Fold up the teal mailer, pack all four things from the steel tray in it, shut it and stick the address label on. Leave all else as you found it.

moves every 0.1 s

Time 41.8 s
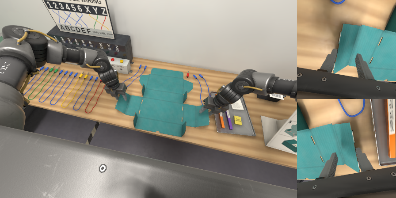C558 R581672334483598504596518480046e627569294 L458673359517598497597483481046e402566340

R500495500502500512500 L501495500497500488500
R515503497502500510500 L486503503498500490500
R525517495502500508500 L475517506499500492500
R527529494501500506500 L473529506499500494500
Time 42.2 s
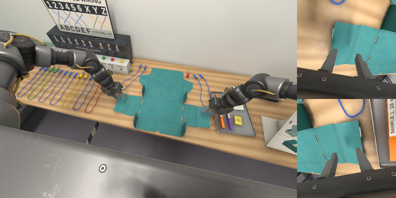C558 R584672333470595506593530481045e633570286 L456672359529595494594470481045e394568335

R519532496501500504500 L481531502499500495500
R506525500501500504500 L494525501499500496500
R491513502501500505500 L508513499499500496500
R482502503501500506500 L518503497499500494500
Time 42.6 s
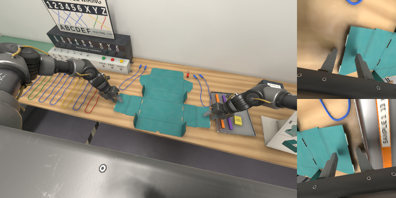C558 R589684332463593507591538482045e633578284 L451684360536593492591463482045e393576333

R484492503502500506500 L517492497500500493500
R490485502502500507500 L511486497499500493500
R490480502502500508500 L511480497499500492500
R489479502501500508487 L511479498498500492487
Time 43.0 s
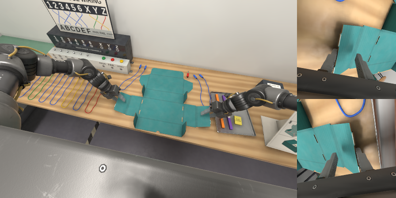C558 R583679333454589509587547483045e635577282 L456679359545589491587454482045e391575332

R490482502501500507500 L510482498498500492500
R492488501502500508473 L508487499499500492479
R496498501502500510500 L504497499498500491500
R499505500502500510500 L501505499498500490500
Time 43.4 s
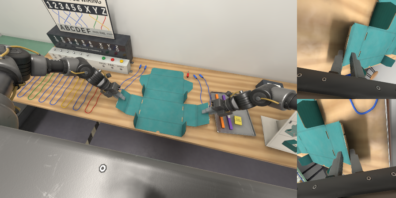C558 R581674334445582511581557484018e637577279 L459674358555583489581444484018e388575330

R500506500501500507500 L500507500499500493500
hold
L501501500500500499500
R499501500500500500482 L501500500500500499482
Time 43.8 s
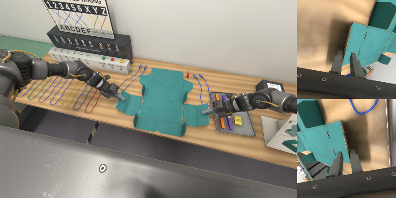C558 R581675334440579512577562484018e637579278 L459676358560579488578439484019e387578329

hold
hold
R498500500
hold
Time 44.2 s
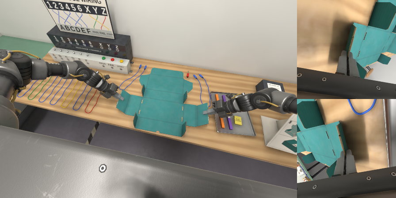C558 R581675334440579512577561484002e637579278 L458676359560579488577438484003e387578329

hold
hold
hold
R494491501500500497500 L505491499501500503500e502489505
R490482501499500493500 L509482498501500508500e504480509
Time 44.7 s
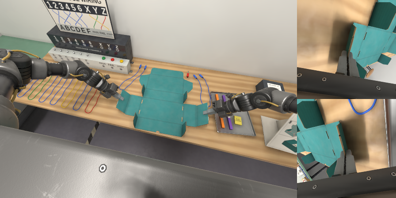C558 R581674333442581512579559484002e637578278 L458674358558580488579440484002e387576329

R484473503498500489500 L516474497502500512500
R478471504497500485500e489472525 L522471495503500516500
R472470506497499482500 L528470495503501518500
R467474507496499481500 L533474494503501519500
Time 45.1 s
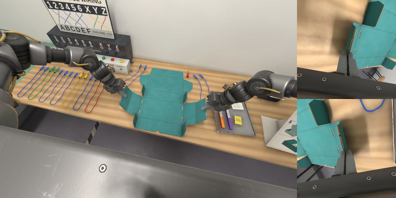C558 R574662335462592508590539481002e633566288 L465663357538592493591462482002e394564337

R463480508496499480500 L537480493504500520500
R461485509496499479500 L539485493504500521500
R462491508496500479500 L539491493504501521500
R467497507496500482500 L534497494503501518500
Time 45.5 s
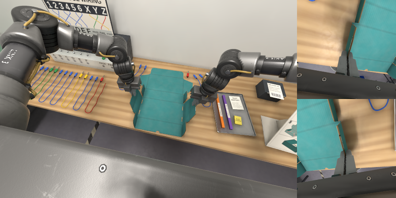C558 R559655338492600502598509480002e611558308 L480655354508600499598492481002e422556346

R481500504 L519500497
R497503502499499500500 L502503500500500501500
R519506497502500513500 L481506504497500487500
R534510494504500524520 L466510507494500476520e414515485
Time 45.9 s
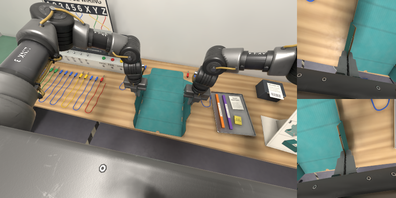C558 R557654339494600502598507481002e608557310 L482655354506600499598494480002e426556347

R541517492505500531500 L459517508493500470500e400523472
R538520492505500530538 L462520507493500470538e417527467
R530512492504501521500 L469511504496499478500
R519501486503501512500 L477500493498499488500
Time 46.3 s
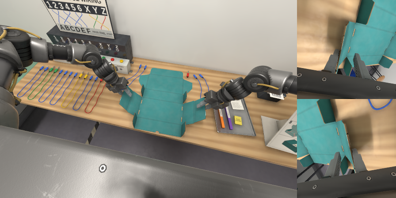C558 R572660334458590508588543482036e634567286 L467661356542590491588457482040e392564335

R504492468 L484492471
R494490452501500501500e520494474 L488490451500499499504
R484492448501500496500 L500491446498491501500
R476497453502501490496 L512496451496482503507
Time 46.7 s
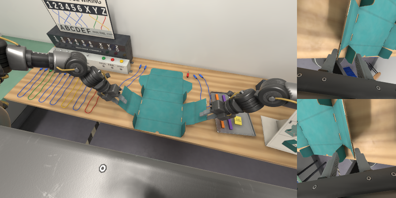C558 R570657319456589510588545483040e642565276 L463657340546589492588454488044e380564328

R466507467503502481500 L527502468493473505500
R460515481505503474500e441514566 L536507482491468506508e535512522
R460516491506502474500e417518577 L537508490492468505500e544511523
R463513494506502476500 L533508491493471505500e545510522
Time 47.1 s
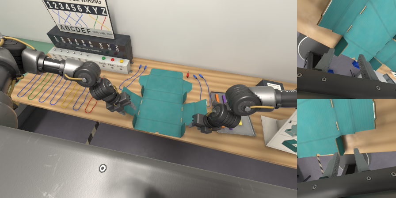C558 R557661308482597516596521482036e622571297 L474658330541591500589460524059e391569334

R470509495505502480500 L531506490493472505507e549509520
R482504497504501488500 L535506487492468506500e561508521
L540508486492464507507e573508520
L544509486492463507500e578507515
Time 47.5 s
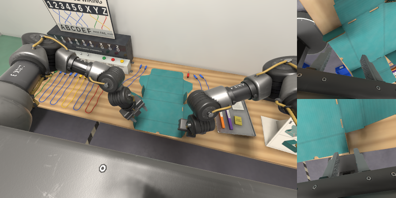C558 R548664306504597522598501481036e598572312 L491662325531595507567473569073e417573342

L545509486491462507507e581506507
L542508486491462507500
L534507487492467506500
R497499499 L519504491495481504500
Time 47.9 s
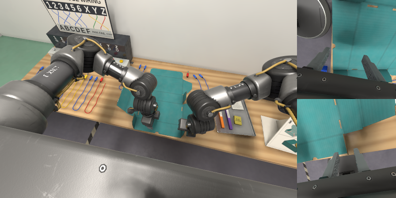C558 R547664306504597522598501481036e595572312 L505665319519598508530487594080e446576343

L506501497498493501500
L500500500
hold
hold
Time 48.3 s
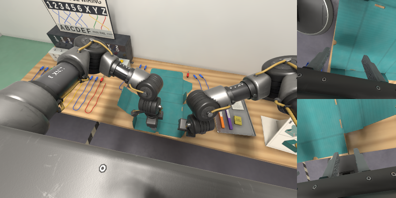C558 R547664306504597522598501481036e596572312 L509666318516598507519490598080e449576342

R500516502500500499496e500509499 L499510499
R500533505e500521494 L498521498
R499541506e503528491 L498526498
R499537506 L498526499
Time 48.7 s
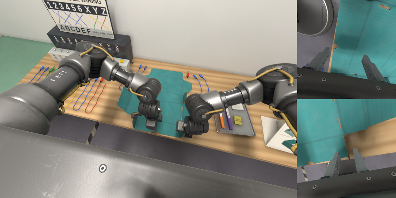C558 R547675308505597522598499480032e595579310 L508673317516598507520490598080e448582341

R500523504 L498526499
R501509501 L497524497
L498515498
hold
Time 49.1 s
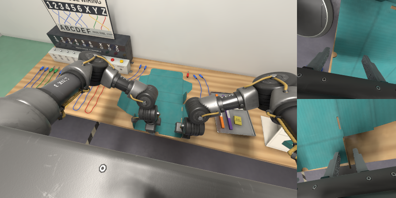C558 R547681309505597522598500481032e596584308 L508682317516599507520490598080e447588339

hold
R500500500500500500468
hold
hold
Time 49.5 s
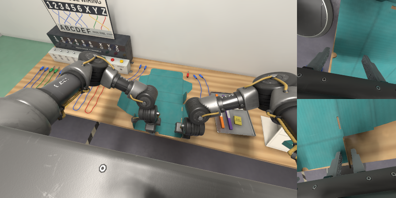C558 R547681309505597522598500481016e596584308 L508682317516598507520490598080e446588338

hold
hold
hold
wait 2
R500497502492500502500
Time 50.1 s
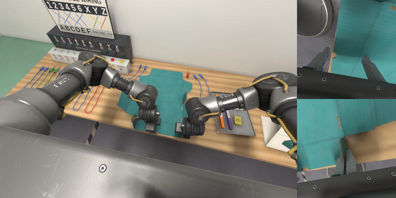C558 R547681309505597522598500481002e596584308 L508682317516598507520490598080e446588338

R500494504484500503500
R501493505480500504500
R501493506480501504500
R501494506479501504500
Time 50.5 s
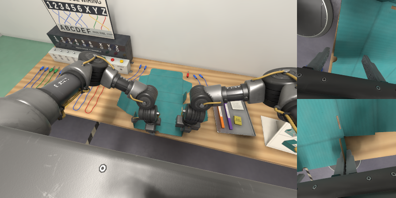C558 R547679311500600498598500481002e600579309 L508682317516598507520490598080e446588338

R501494506479500504500 L500500500501500500486
R501495507479500504500 L501501502503500500500
R501496507479500504500 L501502505505500499468
R502496507479500504500 L501502508507500499500
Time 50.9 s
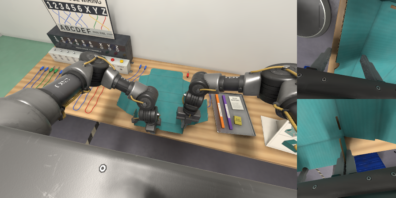C558 R548676314494595469598500481002e596577311 L508683318516598511520486597064e447589338

R501497507480501504500 L501502508507500499500
R500498504487501502500 L501501505505500499500
R500500501
hold
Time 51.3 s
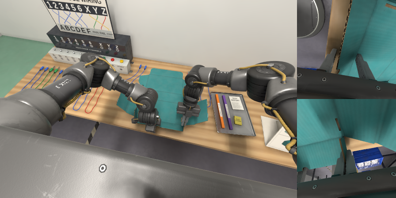C558 R548675316491588453598500480002e589577313 L508683320518597518519479596048e448590338

L500500499500500500460
L500500500500500500460
L500500500500500500460
L500500500500500500460
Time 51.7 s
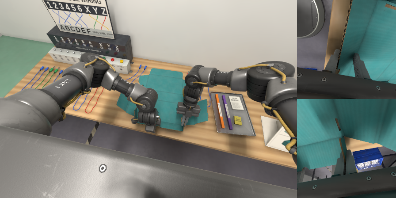C558 R548675316491588453598500480002e589578313 L508683320518597518519479596034e447590338

hold
hold
hold
hold
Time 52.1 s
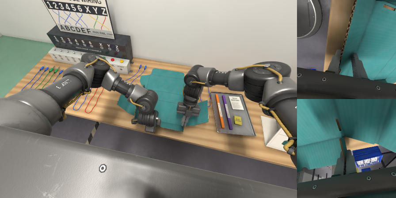C558 R548675316490586450598499480002e587578313 L508683320519596521520475595027e448590338

R500500501503499500528 L500501500
R500496503504499500533 L500499501
R502477513506499499500e510475504 L500497502494499501500
R505458526508499499528e510456508 L499500500492499502500e499493504
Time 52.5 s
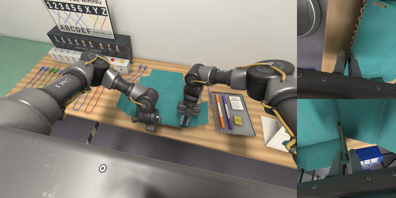C558 R548671318491588453598500480027e589574314 L509680322519596521519475595003e448588339

R508464545513500498500e504459508 L499504500490499503500
R511482560519500497500e499472505 L500502504488499503500
R513496568522500496500 L500502507487499503500
R514501572524500495500 L501503509488500503500
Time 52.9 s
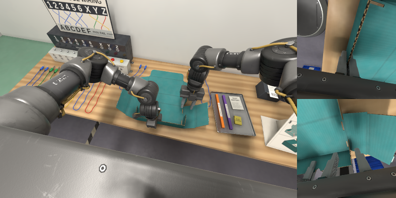C558 R553661340495597475598500480040e589561317 L509680323516598508520489597003e447585340

R514503572524500495500 L501503509490500502500
R513502568523500495500 L500504508492499502500
R508502545516500497500 L500505507
R504502518 L500507505
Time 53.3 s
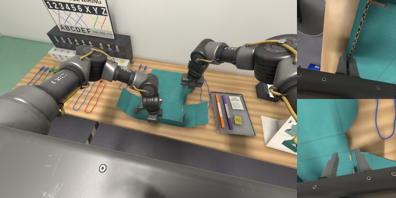C558 R558662364501600502598500480040e585561318 L510680325514599498520500598003e447584341

R501502503
hold
hold
hold
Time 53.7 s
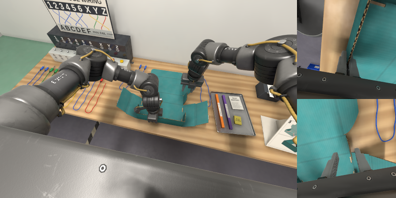C558 R558662366501600505598500480040e585561318 L510680326514599498520500598003e447584341

hold
hold
R501502502
R501503503
hold
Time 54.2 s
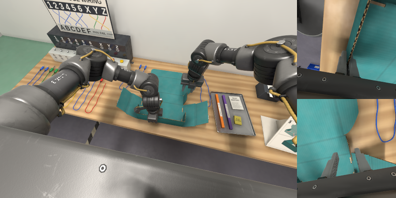C558 R558663366501600505598500480040e585561318 L510680326514599498520500598003e447584341

hold
hold
R501512501
R502524502500500500496 L499506503
R501531502
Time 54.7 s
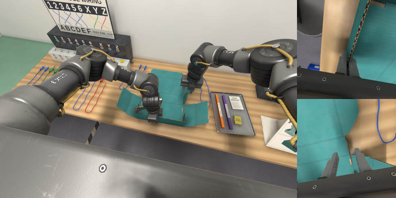C558 R559667366501600505598500480040e584565318 L510680326514599498520500598003e447584341

R501530503 L499505503
R502530502500499500500
R502528501
R501518501
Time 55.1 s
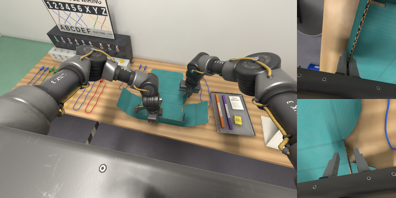C558 R559679367501600505598500481036e579574317 L510680326514599497520500598003e447584341

R500507501
hold
R500501501500500500464
hold
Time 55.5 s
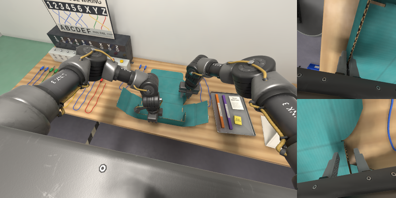C558 R559681367501600505598500481035e578576317 L510680326514599497520500598003e447584341

hold
hold
hold
hold
hold
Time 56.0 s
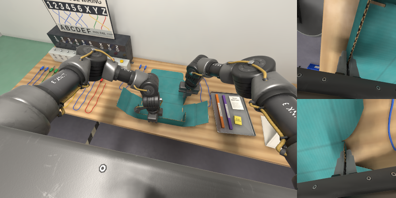C558 R559681367500600505598501481002e578576316 L510680326514599498520500598003e447584341

hold
R501498499507499497500
R501494497515499496500
R501492495520499496500e537487495
